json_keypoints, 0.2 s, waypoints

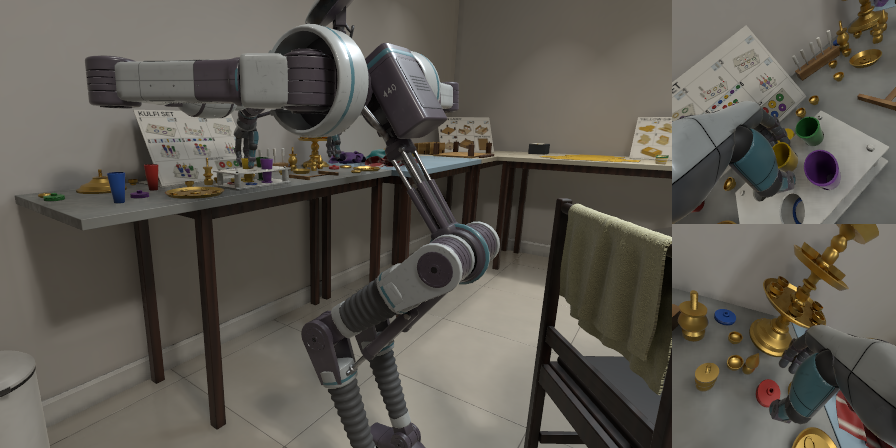R 722 -692 893, 1 -1 -100, 83 -56 2, 60, tips 21 18 153, 34 98 154, 9 98 155. L 641 -78 903, 2 -2 -100, -95 32 -2, 43, tips 20 -27 153, 34 -90 154, 8 -90 154. Base. Camera -550 932 1047, 60 -77 -24, -79 -61 0
{"right": {"points": [720.0, -690.8, 1012.6, 688.6, -669.9, 891.9, 754.8, -714.6, 893.3], "thumb": [21.1, 17.7, 153.1], "index": [33.6, 97.9, 154.4], "middle": [8.7, 98.1, 154.6]}, "left": {"points": [638.8, -75.3, 1022.5, 611.0, -67.7, 901.8, 671.2, -87.8, 903.4], "thumb": [20.2, -26.6, 152.6], "index": [33.8, -90.5, 154.4], "middle": [8.4, -90.5, 154.0]}, "base": [0.0, 0.0, 0.000]}

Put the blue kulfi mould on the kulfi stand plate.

{"right": {"points": [720.0, -690.8, 1012.6, 688.4, -669.9, 891.9, 754.8, -714.7, 893.3], "thumb": [21.2, 17.4, 153.1]}, "left": {"points": [638.8, -75.3, 1022.6, 605.7, -65.9, 901.7, 676.5, -89.6, 903.5], "thumb": [21.2, -20.6, 152.6], "index": [33.0, -96.2, 154.4], "middle": [9.4, -95.5, 154.0]}, "base": [0.0, 0.1, 0.000]}
